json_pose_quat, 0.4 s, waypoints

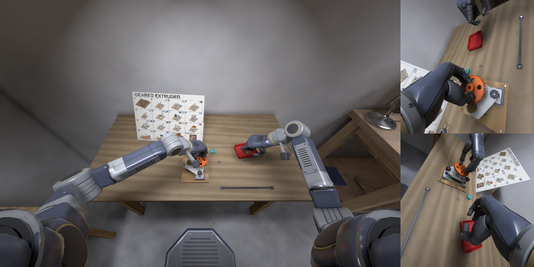R 480 -252 128, 0 0 -100, 34 94 0, 11, tips 18 29 106, 18 65 108, 6 43 74, -10 40 66, -21 39 59. L 468 4 112, 0 0 -100, -65 76 0, 20, tips 15 -28 124, 23 -63 125, 6 -62 125, -10 -40 59, -21 -40 54. Base. Head 0 50. Camera 111 -1 734, 64 0 -77, 0 -100 0
{"right": {"position": [0.480, -0.252, 0.128], "rotation": [0.002, 0.171, 0.985, 0.000], "gripper": 0.011, "thumb": [0.018, 0.029, 0.106], "index": [0.018, 0.065, 0.108], "middle": [0.006, 0.043, 0.074], "ring": [-0.010, 0.040, 0.066], "little": [-0.021, 0.039, 0.059]}, "left": {"position": [0.468, 0.004, 0.112], "rotation": [0.002, 0.346, -0.938, 0.001], "gripper": 0.020, "thumb": [0.015, -0.028, 0.124], "index": [0.023, -0.063, 0.125], "middle": [0.006, -0.062, 0.125], "ring": [-0.010, -0.040, 0.059], "little": [-0.021, -0.040, 0.054]}, "base": [0.000, 0.000, 0.000], "head": [0.000, 0.873]}

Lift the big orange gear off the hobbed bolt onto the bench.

{"right": {"thumb": [0.018, 0.028, 0.107], "little": [-0.021, 0.039, 0.060]}, "left": {"position": [0.468, 0.004, 0.123], "rotation": [0.002, 0.345, -0.939, 0.000], "gripper": 0.004, "thumb": [0.016, -0.035, 0.122], "index": [0.023, -0.059, 0.124], "middle": [0.006, -0.058, 0.124], "ring": [-0.010, -0.041, 0.058], "little": [-0.021, -0.040, 0.052]}}
